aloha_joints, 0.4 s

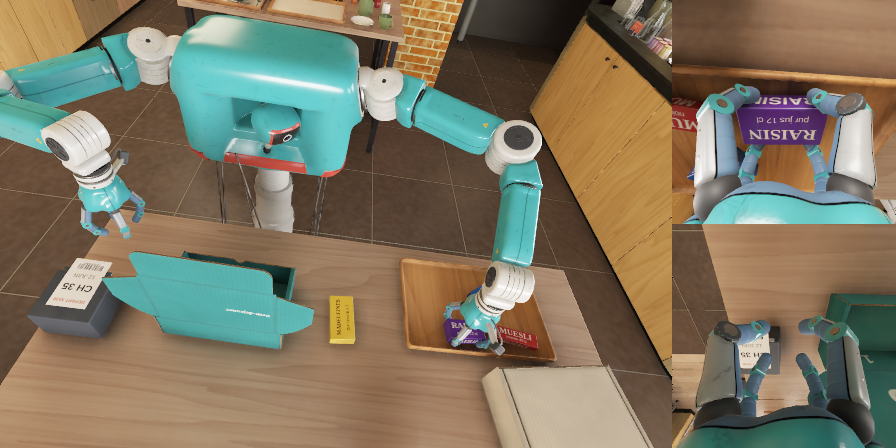R joints 67 61 -52 117 91 -101 23, 402 -240 1026, -1 -1 -100, 70 71 -1, 46, tips 0 -29 123, 30 0 123, 0 30 123, -29 0 123. L joints 63 80 -85 78 -80 64 -30, 460 539 876, 1 -1 -100, 77 -63 1, 66, tips 0 41 123, 42 0 123, 0 -39 123, -40 0 123. Torso joints 478. Base. Camera 857 166 1636, -66 5 -75, -8 99 13
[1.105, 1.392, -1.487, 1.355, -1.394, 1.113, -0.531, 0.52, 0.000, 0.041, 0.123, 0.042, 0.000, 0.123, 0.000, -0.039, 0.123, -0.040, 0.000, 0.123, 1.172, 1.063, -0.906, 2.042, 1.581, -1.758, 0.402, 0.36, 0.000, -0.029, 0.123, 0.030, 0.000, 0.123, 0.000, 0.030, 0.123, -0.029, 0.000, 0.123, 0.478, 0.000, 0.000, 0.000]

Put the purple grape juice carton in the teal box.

[1.106, 1.390, -1.486, 1.351, -1.394, 1.114, -0.532, 0.39, 0.000, 0.029, 0.121, 0.024, 0.001, 0.120, 0.000, -0.024, 0.119, -0.023, 0.001, 0.119, 1.172, 1.064, -0.906, 2.042, 1.581, -1.758, 0.402, 0.36, 0.000, -0.029, 0.123, 0.029, 0.000, 0.123, 0.000, 0.029, 0.123, -0.029, 0.000, 0.123, 0.478, 0.000, 0.000, 0.000]
